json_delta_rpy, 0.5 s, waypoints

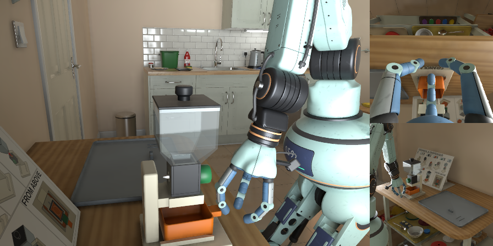R 385 260 43, 26 0 -97, 48 87 13, 35, tips 0 -26 146, 22 13 146, -22 12 146. Base. Camera 598 689 361, -22 -93 -28, -97 22 1

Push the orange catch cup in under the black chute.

{"arm": {"position": {"x": 13.4, "y": 0.9, "z": -0.7}, "rotation": {"roll": 0.4, "pitch": -3.1, "yaw": 0.0}, "thumb": {"thumb_x": 0.0, "thumb_y": -0.4, "thumb_z": 0.2}, "index": {"index_x": -0.1, "index_y": 0.0, "index_z": 0.0}, "middle": {"middle_x": -0.6, "middle_y": 0.7, "middle_z": -0.3}}}
